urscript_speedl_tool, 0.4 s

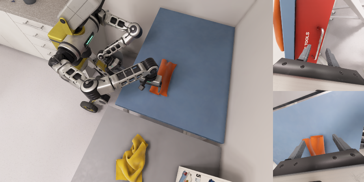R 110 763 391, 13 99 -5, -93 14 34, 91. L -60 944 619, 77 57 -29, -54 82 20, 50. Base. Camera 1719, 3 90 44, 100 -3 0

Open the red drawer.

speedl(in_tool([0.000, 0.000, 0.000, 0.00, 0.00, 0.00]), a=5) # right
rq_move(43) # right
speedl(in_tool([0.001, 0.005, 0.038, 0.00, -0.01, 0.02]), a=5) # left
rq_move(167) # left
set_base([0.000, 0.000, 0.000])
